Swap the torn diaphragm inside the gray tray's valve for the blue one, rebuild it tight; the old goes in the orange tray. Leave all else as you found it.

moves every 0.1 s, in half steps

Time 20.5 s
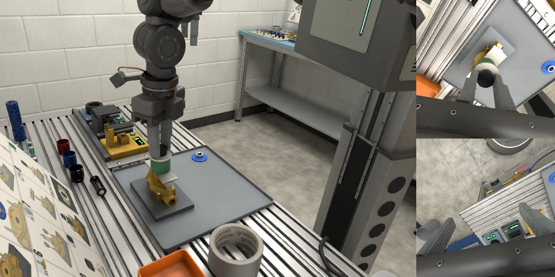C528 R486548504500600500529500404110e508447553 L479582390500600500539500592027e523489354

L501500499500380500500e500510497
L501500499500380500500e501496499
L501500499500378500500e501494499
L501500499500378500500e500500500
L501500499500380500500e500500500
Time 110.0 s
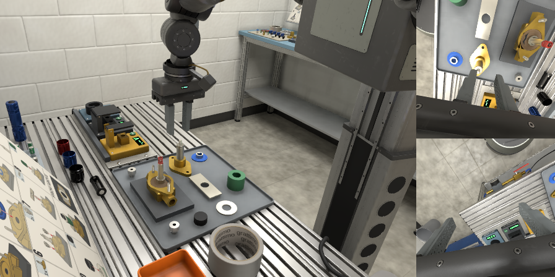C528 R487548504500600500529500404110e508447553 L486582415500600500418500443031e519484371

L474464400500502500494
L472492395
L473510401e514500451
L482526430
L488530460500502500500
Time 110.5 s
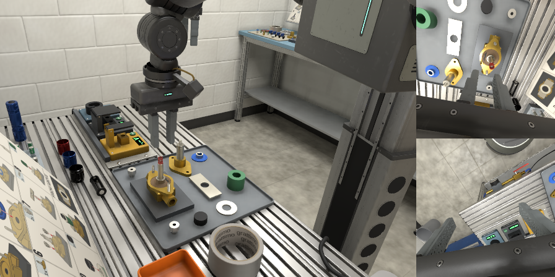C528 R487548503500600500529500404110e508447553 L480579392500600500417500444025e523482358

L496524483
hold
hold
hold
L500516500
L500536500
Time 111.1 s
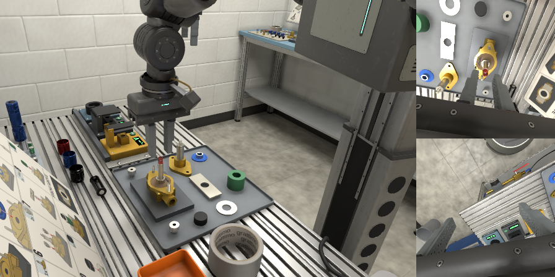C528 R487548503500600500529500404110e508447553 L479583390500600500417500445025e523484357

L500552500
L500552500
L501542501
L501528501
L501514501
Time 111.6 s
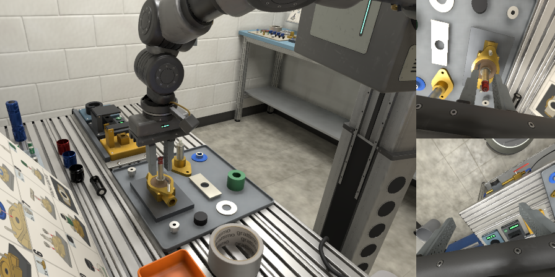C528 R486548503500600500529500404110e508447553 L479594390500600500417500445025e521493358

hold
hold
L500500500500500500475
hold
hold
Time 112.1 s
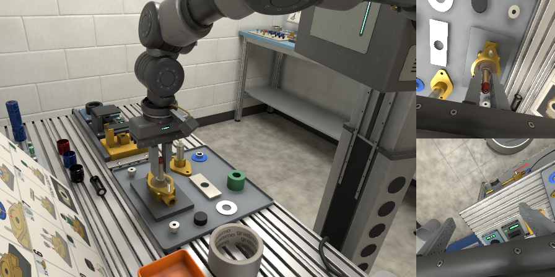C528 R486548503500600500529500404110e508447553 L479595391500600500417500445011e521493358

hold
hold
hold
L500482500
L500460500
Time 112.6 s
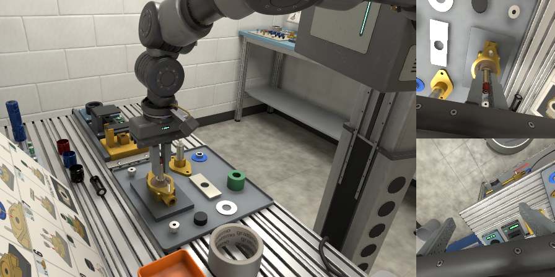C528 R486548503500600500529500404110e508447553 L479594391500600500417500445011e521493358

L499432499e508448497
L499416504e510438501
L492420533e502444528
L484442566
L474480592
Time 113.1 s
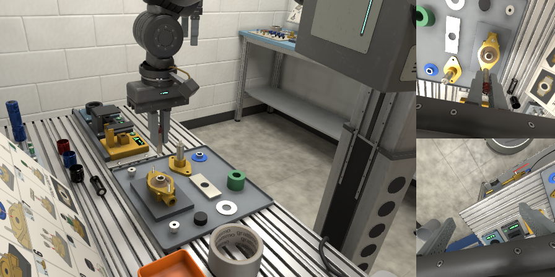C528 R487548503500600500529500404110e508447553 L478578394500600500417500445010e522481362

L471514600
L474550592
L479570575
L486580549
L490578529
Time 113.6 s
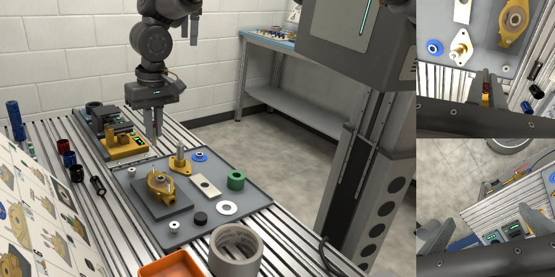C528 R486549504500600500529500404110e508447553 L472586415501600500417501445010e517492382

L496560510
L500538503
L500516500
hold
hold
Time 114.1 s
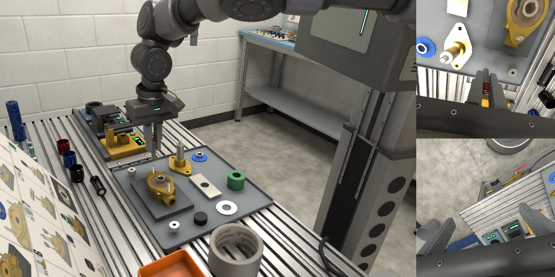C528 R486548503500600500529500404110e508447553 L471597418500600500417500445010e516499385

hold
L501522499
L501542499
L503548500
L499534499499500501513
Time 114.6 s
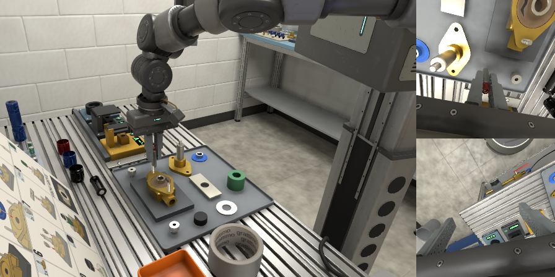C528 R486548503500600500529500404110e508447553 L471604418500600500417500445010e516504386

L499518501
hold
L501500501
hold
hold
hold
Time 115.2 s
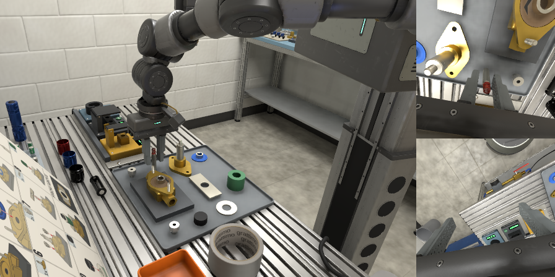C528 R487548503500600500529500404110e508447553 L471606418500600500417500445023e516506387

L500480500
L500456500
L500426500
L504410493500500500503
L509414465
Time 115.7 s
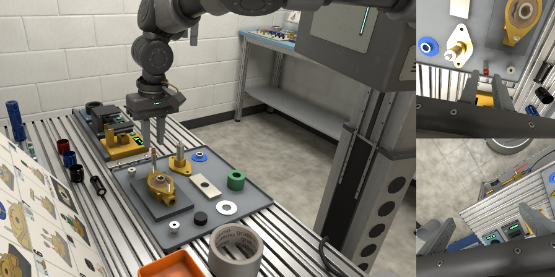C528 R486548504500600500529500404110e508447553 L471591417499600500417499445023e516497383

L517434435500500500506
L524466409
L528494402501500499508
L528526405
L525544418
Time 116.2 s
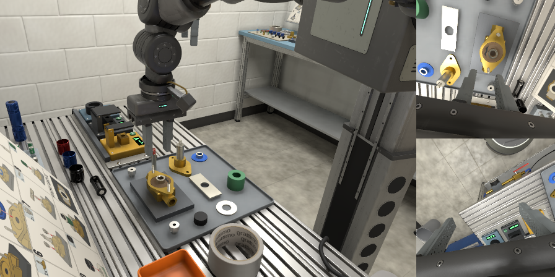C528 R487548503500600500529500404110e508447553 L477588396499600500417500445031e520490362

L517552445
L507544471
L504528493
hold
L500500500
hold
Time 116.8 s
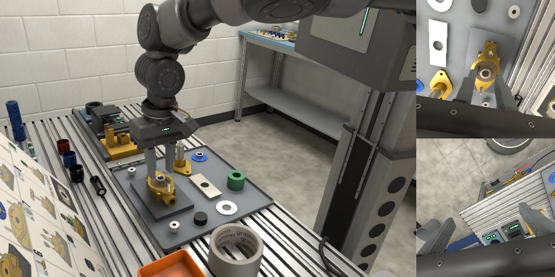C528 R487548504500600500529500404110e508447553 L479595390500600500417500445031e521496356

hold
L500514500
L499526501
L500530500e496516507
L500520500
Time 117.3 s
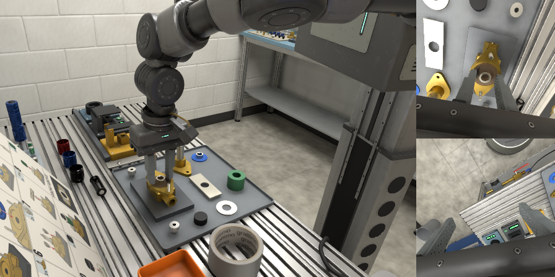C528 R486548503500600500529500404110e508447553 L479599390500600500417500445031e521499357

L500510500
hold
hold
L500500500500498500481
hold
hold
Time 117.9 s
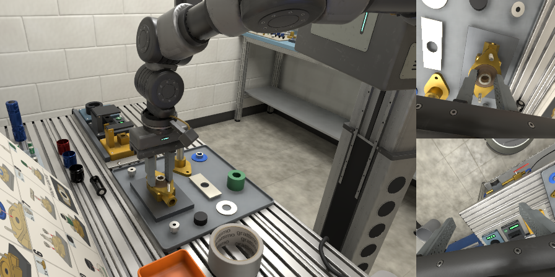C528 R487548504500600500529500404110e508447553 L479601390500600500417500444023e521499358

hold
hold
hold
hold
hold
L501476501
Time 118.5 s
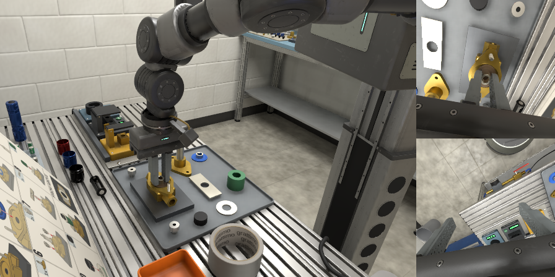C528 R487548503500600500529500404110e508447553 L479600390500600500417500444015e521499358

L503450497
L504424480
L512418457
L518428425e534440437
L524452401e542456425
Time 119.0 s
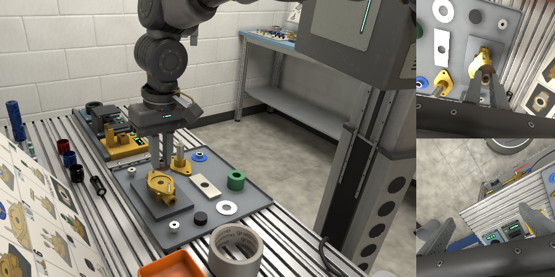C528 R486549504500600500529500404110e508447553 L481585383499600500417499444015e525487349

L528472384e546472421
L528482381e549480421
L530492382
L528496384
L530504382
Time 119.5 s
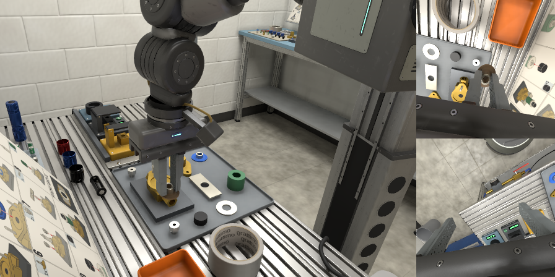C528 R486548503500600500529500404110e508447553 L487580357500600500417500444015e537483330

L528512384e551516436
L527530391e542530446
L523548405e532540458
L515572438
L504584477
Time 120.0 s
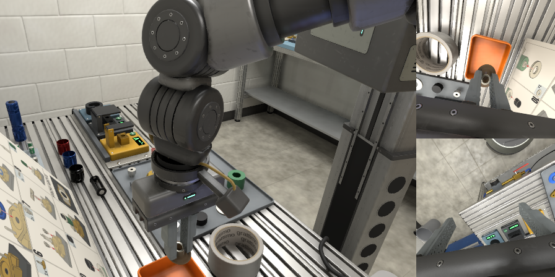C528 R487548503500600500529500404110e508447553 L494589330500600501417500444015e547490318

L501570499
L500544503
L500518500
hold
hold
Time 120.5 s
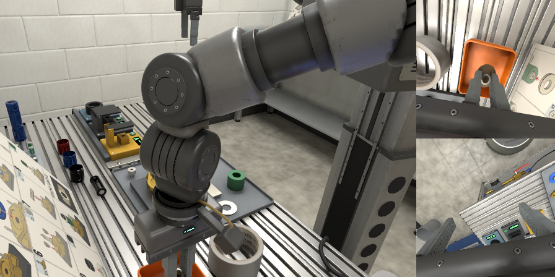C528 R487548503500600500529500404110e508447553 L494600330500600500417500444015e545497318

hold
L499500501
L499508501
L500524500
L500540500
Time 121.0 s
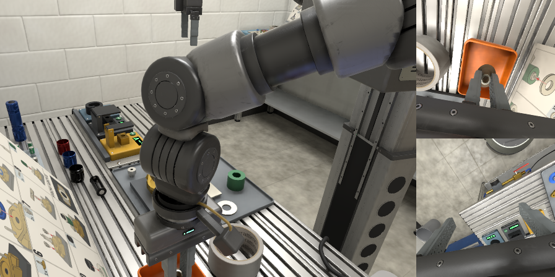C528 R486548504500600500529500404110e508447553 L494601330500600500417500444015e545499319

L500548500
L500544500
L500532500
L500518500500498500517
hold
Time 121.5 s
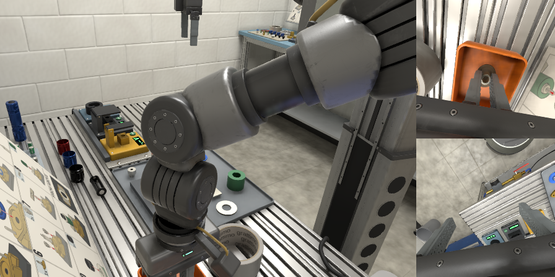C528 R486548503500600500529500404110e508447553 L494611330500600500417500444017e543505320

hold
hold
hold
hold
L501474501
L501446501
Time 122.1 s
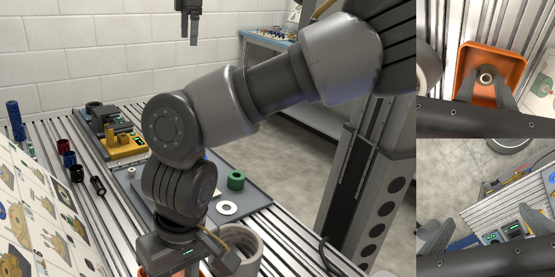C528 R486548503500600500529500404110e508447553 L494608330500600500418500443032e543505320

L500412500
L501392501
L500380506
L501384517
L503412554e499440513
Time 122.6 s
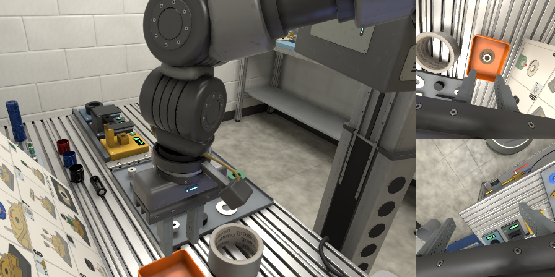C528 R487548503500600500529500404110e508447553 L494584331499600500418500443032e548489317

L505444590499502499500e482458527
L508470617e471472536
L509484623
L509492626
L509498623
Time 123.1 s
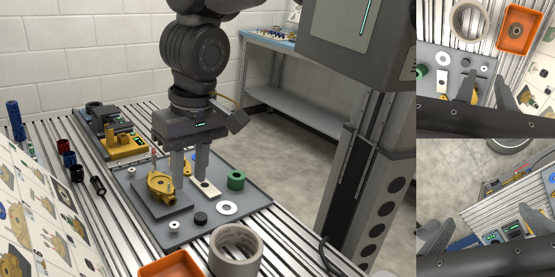C528 R486548504500600500529500404110e508447553 L496576360500600499417499444032e541483325

L510502624
L510506624e450502568
L510510624
L509514623
L510520621
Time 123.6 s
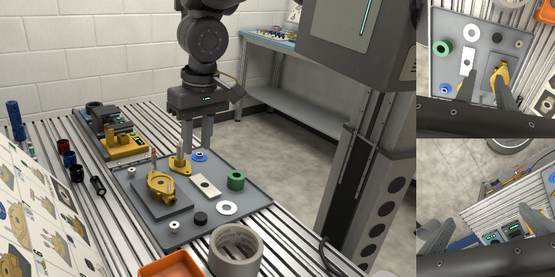C528 R486548504500600500529500404110e508447553 L498578391500600499417499444032e529484342

L509524623
L510530618
L508538617e463530596
L508548611e468536603
L509558607
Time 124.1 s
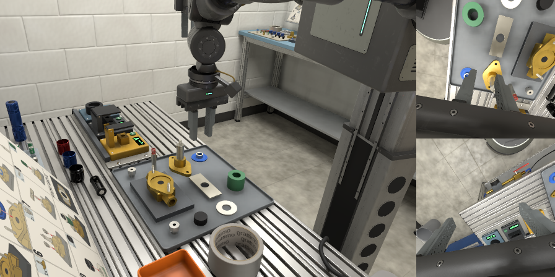C528 R486548503500600500529500404110e508447553 L500586417500600499417500444032e519492366

L507572594
L506582578
L503576548
L503562524
L500536506
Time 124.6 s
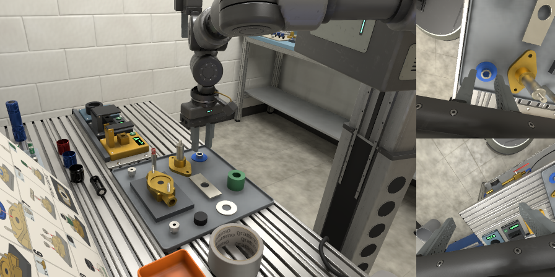C528 R486549504500600500529500404110e508447553 L501605434500600499417500444032e516506382

L500514500
hold
hold
hold
L496512502
L490524505
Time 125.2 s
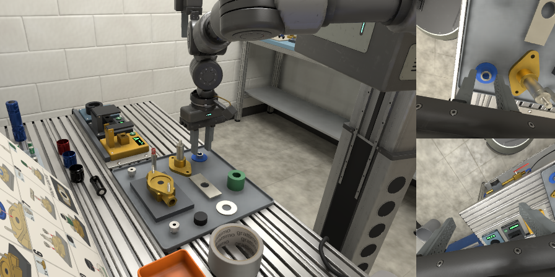C528 R487548504500600500529500404110e508447553 L500607434500600499417500444032e516508383

L493528505
L496522502
L500512500
hold
hold
L501500499500500500481
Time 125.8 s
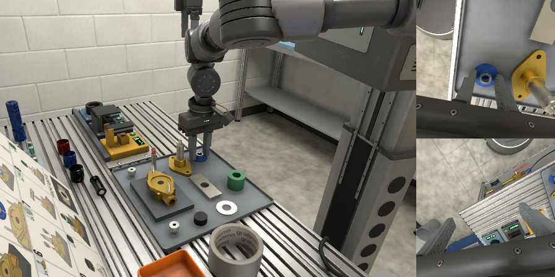C528 R487548503500600500529500404110e508447553 L499611434500600500417500444032e516512384

hold
L500500500
hold
hold
hold
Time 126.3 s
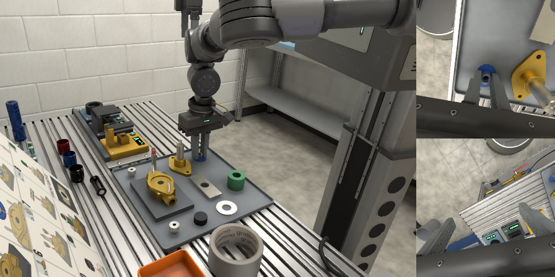C528 R486548504500600500529500404110e508447553 L499611434500600499417500444015e516512384

hold
hold
L500480500e499478499
L500456500
L500424500
L500408494
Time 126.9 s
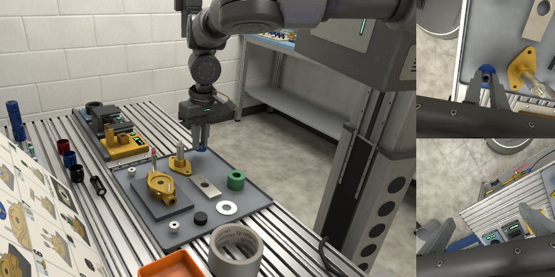C528 R486548504500600500529500404110e508447553 L499601434500600500417500444015e516505383

L487410470
L472426441
L459454413
L453474399e513470428
L451492395e514482430
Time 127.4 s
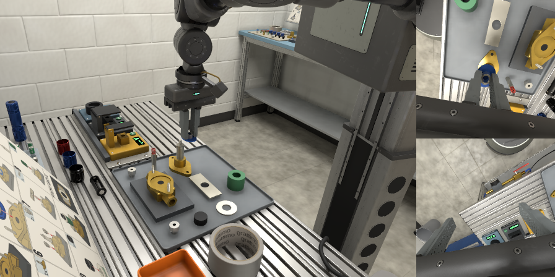C528 R486548503500600500529500404110e508447553 L491587417500600500417500444015e518494370

L450500397500502500500e515488438
L453512397
L453522399
L461536415
L469548435
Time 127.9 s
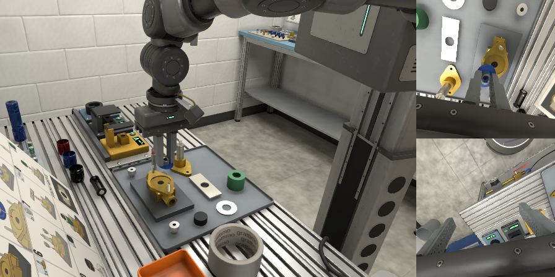C528 R487548503500600500529500404110e508447553 L480592393500600500417500445015e521495357

L484544464
L495532488
L500516500
hold
hold
